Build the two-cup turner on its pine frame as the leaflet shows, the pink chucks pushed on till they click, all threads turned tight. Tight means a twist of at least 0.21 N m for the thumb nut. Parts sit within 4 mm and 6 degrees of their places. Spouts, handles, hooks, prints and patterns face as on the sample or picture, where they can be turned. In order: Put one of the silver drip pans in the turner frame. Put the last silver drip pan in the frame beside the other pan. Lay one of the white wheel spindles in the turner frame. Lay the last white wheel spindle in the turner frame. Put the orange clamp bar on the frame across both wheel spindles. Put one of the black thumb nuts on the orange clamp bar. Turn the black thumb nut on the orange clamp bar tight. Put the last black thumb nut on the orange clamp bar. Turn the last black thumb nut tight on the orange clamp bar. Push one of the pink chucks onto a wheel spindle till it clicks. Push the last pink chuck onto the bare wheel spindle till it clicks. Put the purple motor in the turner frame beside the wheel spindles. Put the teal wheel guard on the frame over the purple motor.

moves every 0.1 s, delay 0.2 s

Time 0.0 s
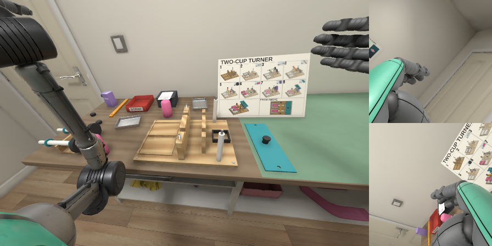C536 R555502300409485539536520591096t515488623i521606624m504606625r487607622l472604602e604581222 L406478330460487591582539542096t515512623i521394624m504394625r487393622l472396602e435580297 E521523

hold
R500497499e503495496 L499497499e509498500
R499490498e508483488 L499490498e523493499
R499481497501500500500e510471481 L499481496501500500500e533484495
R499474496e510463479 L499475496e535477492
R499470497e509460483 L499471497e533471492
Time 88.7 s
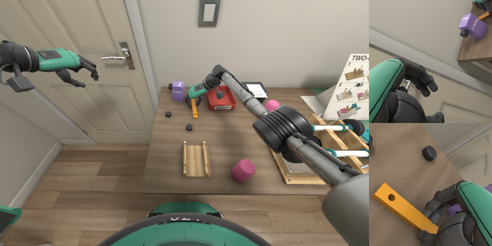C552 R514621376499599517400500493017t515531624i524563625m507562626r490540560l479540554e560564294 L412564348493591540431525432032t515477624i523430625m506430625r490460566l478461559e371531234 E500546

R507477494
R515471488500501500500r499501499l500501499
R524469480
R531471473500501500500
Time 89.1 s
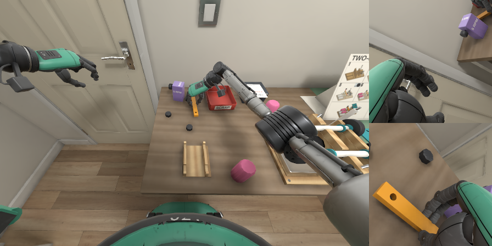C552 R515616375499599517400501493017t515531624i524563625m507563626r491541557l479540552e563564293 L412564348493591540431525432032t515477624i523430625m506430625r490460566l478461559e372531234 E500546

R535473469500501500500r500501499l500501499
R537474468
R538475468499501500500
R538477468e539499476
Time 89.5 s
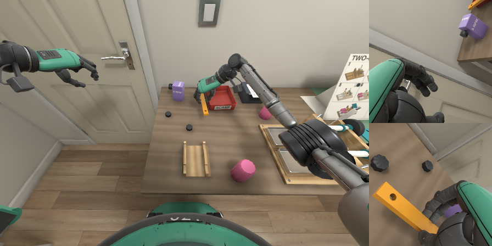C552 R526604366500598518400501494017t515531624i524563625m507563626r490542557l478541551e580569286 L412564348493591540431525432032t515477624i523430625m506430625r490460566l478461559e371531234 E500546

R538479468499501500500e538496474
R538479468499501500500
R539480467
R539481467499501500500
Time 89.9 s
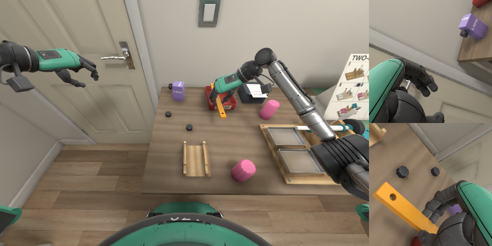C552 R542594353501598518400501496017t515531624i524563625m507563626r490543556l478542551e596570276 L412564348493591540431525432032t515477624i523430625m506430625r490460566l478461559e371531234 E500546

R540482467499502500500
R540482467
R540483467499501501500
R541485467499501501500
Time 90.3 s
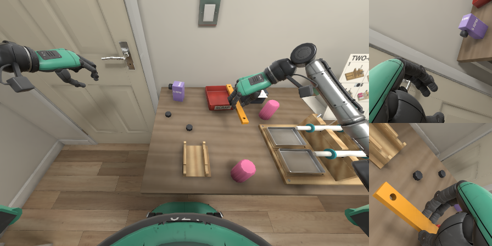C552 R557586339501598518400502498017t515531624i524563625m507563626r490543556l478542551e610567263 L412564348493591540431525432032t515477624i523430625m506430625r490460566l478461559e371531234 E500546

R541487466
R540488466500501500500e520478456
R538492468500501500500e511490461
R534497472499501500500
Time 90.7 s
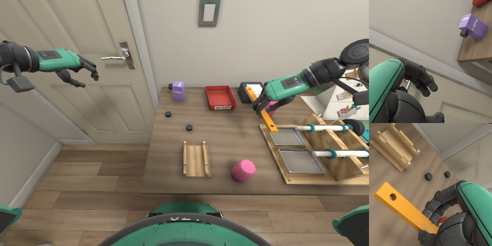C552 R574580325501598517400501499017t515531624i524563625m507563626r490543556l478542551e621558246 L412564348493591540431525432032t515477624i523430625m506430625r490460566l478461559e371531234 E500546

R525503481499501500500
R515507490
R507506496
hold
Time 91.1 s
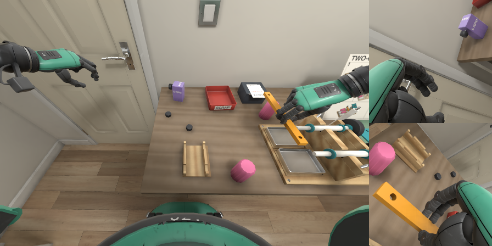C552 R587578314501598517400501500017t515531624i524563625m507563626r490543556l478542551e623559233 L412564348493591540431525432032t515477624i523430625m506430625r490460566l478461559e371531234 E500546

hold
R500500500
hold
B499495500
B496487500
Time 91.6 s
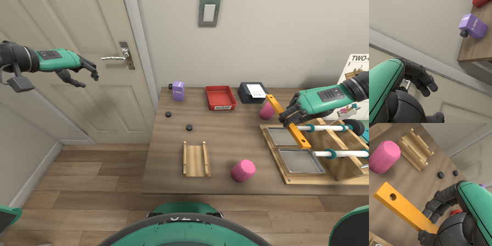C552 R588580313501599517400501501017t515531624i524563625m507563626r490543556l478542551e623560232 L412564348493591540431525432032t515477624i523430625m506430625r490460566l478461559e371531234 E500546

B494478500
B491469500
B489462501
B487456501
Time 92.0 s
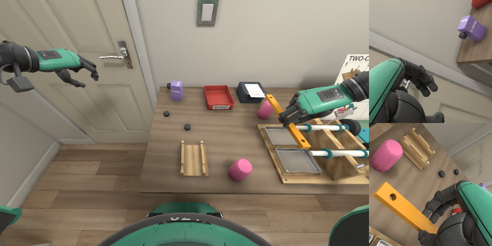C552 R589580313502599517400502501017t515531624i524563625m507563626r490543556l478542551e624560231 L412565348493591540432525432032t515477624i523430625m506430625r490460566l478461559e373531234 E500546

B487453501
B487451500
B487451500
B487453500
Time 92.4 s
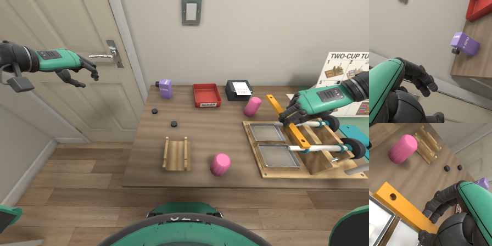C552 R588580313501599517400501501017t515531624i524563625m507563626r490543556l478542551e623560232 L412564348493591540431525432032t515477624i523430625m506430625r490460566l478461559e371531234 E500546

B488457501
B489463501
B491471500
B494479500
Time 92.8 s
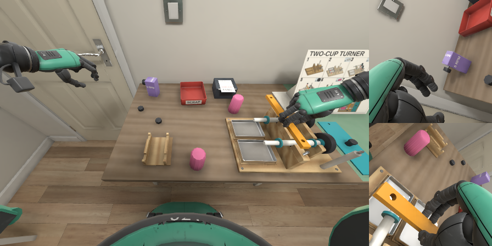C552 R588580313501599517400501501017t515531624i524563625m507563626r490543556l478542551e622560232 L412564348493591540431525432032t515477624i523430625m506430625r490460566l478461559e371531234 E500546

B497489500
hold
hold
hold
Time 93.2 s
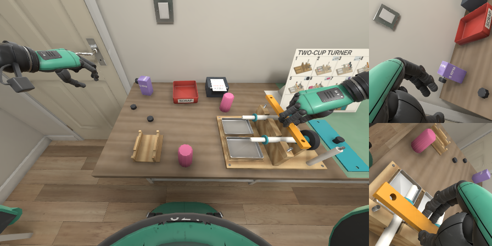C552 R588580313501599517400501501017t515531624i524563625m507563626r490543556l478542551e622560232 L412564348493591540431525432032t515477624i523430625m506430625r490460566l478461559e370531235 E500546

hold
hold
hold
hold
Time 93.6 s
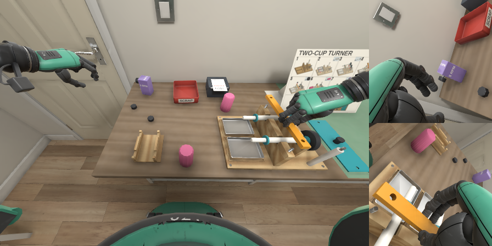C552 R588580313501599517400501501017t515531624i524563625m507563626r490543556l478542551e623560232 L412565348493591540431525432032t515477624i523430625m506430625r490460566l478461559e372531234 E500546

hold
R500504500
R502510501
R502514501
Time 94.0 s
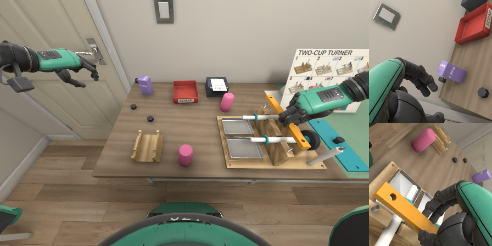C552 R588580313501599517400501501017t515531624i524563625m507563626r490543556l478542551e623560232 L412564348493591540431525432032t515477624i523430625m506430625r490460566l478461559e371531234 E500546

R502514501
R500509500
R500503500
hold
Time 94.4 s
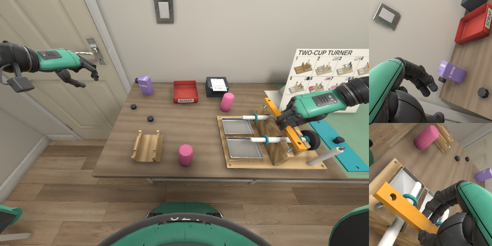C552 R589585313501599517400501501017t515531624i524563625m507563626r490543556l478542551e622562231 L412564348493591540431525432032t515477624i523430625m506430625r490460566l478461559e371531234 E500546

hold
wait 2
R500502500503500501500
R501504499505500502500
R501506498504500502500
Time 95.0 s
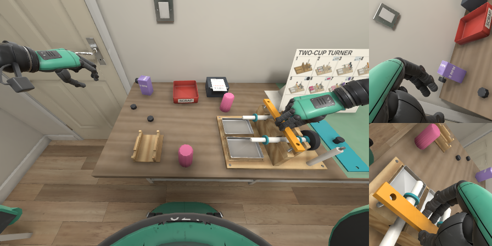C552 R589586313501599517400501501017t515531624i524563625m507563626r490543556l478542551e622563231 L412564348493591540431525432032t515477624i523430625m506430625r490460566l478461559e371531234 E500546

R500505499
R500506499501500500500
R500506500
R500505500
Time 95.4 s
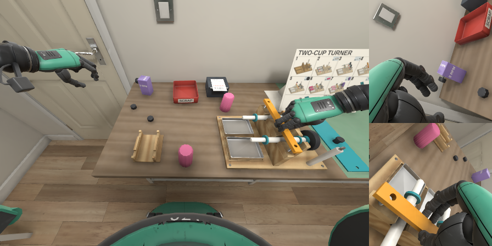C552 R589588313499598522400499501017t515531624i524563625m507563626r490543556l478542551e620566228 L412564348493591540431525432032t515477624i523430625m506430625r490460566l478461559e371531234 E500546

R500505500
R500506500
R500506500
R500505500
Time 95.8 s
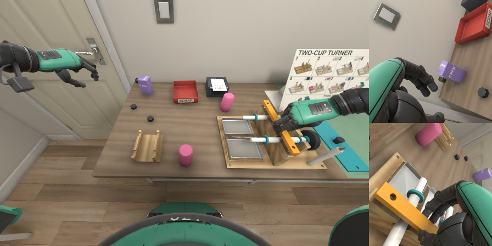C552 R589591313499597522400499500017t515531624i524563625m507563626r490543556l478542551e619567227 L412564348493591540431525432032t515477624i523430625m506430625r490460566l478461559e371531234 E500546

R500505500
R500505499
R500504499
hold
